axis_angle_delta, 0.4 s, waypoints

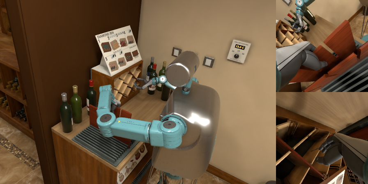R 491 -512 208, 98 -18 12, 20 66 -73, 26, tips 15 26 124, 21 68 125, 4 67 125. L 468 -62 181, 4 16 -99, 17 97 16, 4, tips 15 -38 124, 20 -56 125, 5 -57 125. Base. Camera -20 944 1053, 27 -81 -52, -92 -37 10

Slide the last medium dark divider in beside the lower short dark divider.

right position: -2.8 13.5 1.5; rotation: -0.07 -0.75 0.65 25.5; gripper: 2.7; thumb: 0.0 0.0 0.0; index: 0.0 0.0 0.0; middle: 0.0 0.0 0.0
left position: -0.6 -0.4 6.9; rotation: -0.74 0.66 0.11 2.3; gripper: 0.0; thumb: 0.2 -1.9 -0.7; index: 0.0 1.3 -0.6; middle: 0.0 0.8 -0.4
base: 0.0 0.0 0.0
